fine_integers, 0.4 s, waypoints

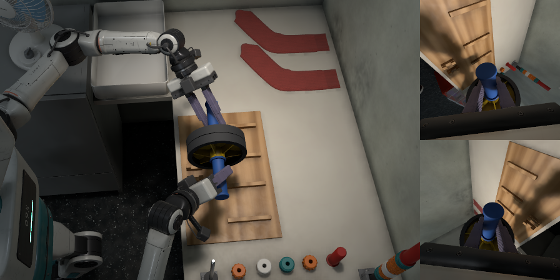R 606 105 215, 59 59 -55, -69 2 -73, 31. L 610 256 211, 39 -66 -64, 84 -2 54, 30. Base. Camera 478 -386 1303, 9 48 -87, 99 -13 3
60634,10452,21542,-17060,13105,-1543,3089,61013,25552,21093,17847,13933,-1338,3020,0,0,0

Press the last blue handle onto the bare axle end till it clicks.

62518,21017,14368,-16777,13031,-1379,6,62939,36029,13847,17986,13964,-1243,71,-22,2,-4
